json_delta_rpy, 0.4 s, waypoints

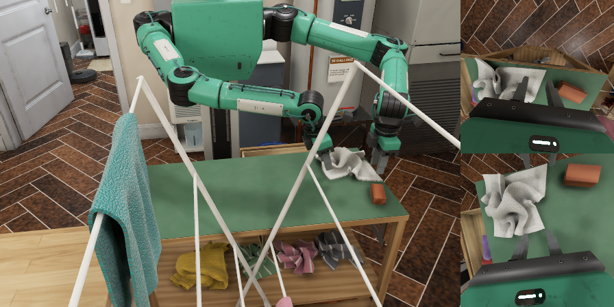R 580 285 903, -6 33 -94, 100 1 -6, 37. L 607 438 891, -7 0 -100, 100 -7 -7, 38. Base. Camera 1498 -81 1531, -85 7 -53, 10 99 -4

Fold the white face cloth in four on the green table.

{"right": {"position": {"x": 1.0, "y": 20.5, "z": -45.1}, "rotation": {"roll": 0.1, "pitch": -1.4, "yaw": 3.0}}, "left": {"position": {"x": 0.0, "y": 1.0, "z": -34.9}, "rotation": {"roll": -0.1, "pitch": 0.1, "yaw": -0.5}}}
